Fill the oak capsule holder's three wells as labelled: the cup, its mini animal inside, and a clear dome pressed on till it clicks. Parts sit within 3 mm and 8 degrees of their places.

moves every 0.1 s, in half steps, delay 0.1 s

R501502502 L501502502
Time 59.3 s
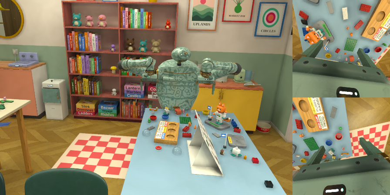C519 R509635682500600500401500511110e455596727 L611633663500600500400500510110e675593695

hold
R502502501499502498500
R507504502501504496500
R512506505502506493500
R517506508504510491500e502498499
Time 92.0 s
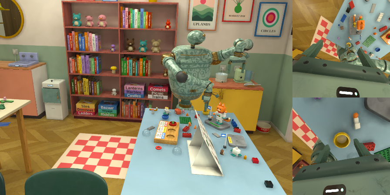C519 R636691728500600500461500408076e574613702 L677600696499600500403499476110e717553756

R498530499
R500526500
R500522500
R498514501
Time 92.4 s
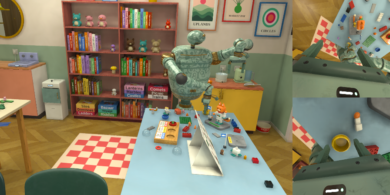C519 R636698728500600500461500408076e574618704 L677600696499600500403499476110e717553756

R498510501
R500506500
hold
hold
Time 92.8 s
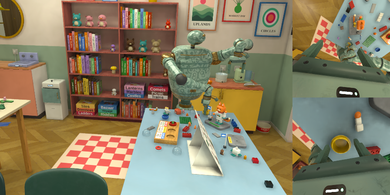C519 R636699728500600500461500408076e573618704 L677600696499600500403499476110e717553756

R501502502500500500480
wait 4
R500502500500500500496
hold
hold
R497488497
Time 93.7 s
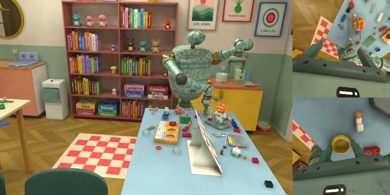C519 R636699728500600500461500408059e574618704 L677600696499600500403499476110e717553756

R491470492
R481448478
R466434462
R449436440
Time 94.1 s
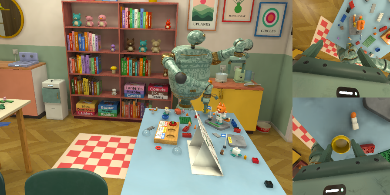C519 R633690724500600500461500408059e568610700 L677600696499600500403499476110e717553756

R436448423
R427466413
R421480408
R418492403
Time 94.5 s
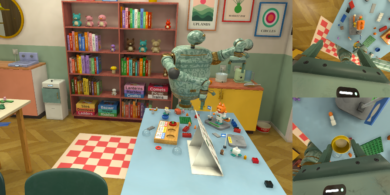C519 R621680710500600500461500408059e554604696 L677600696499600500403499476110e717553756

R417498401
R417500401
R417502399
R417504401
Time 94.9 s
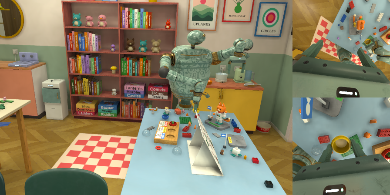C519 R604679689500600501461501408059e536602697 L677600696499600500403499476110e717553756

R415504402
R415504402
R415506402
R416508404
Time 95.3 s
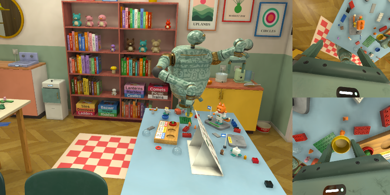C519 R586679668500600501461501408059e525603699 L677600696499600500403499476110e717553756

R414508404
R415512408
R414516412
R422524425
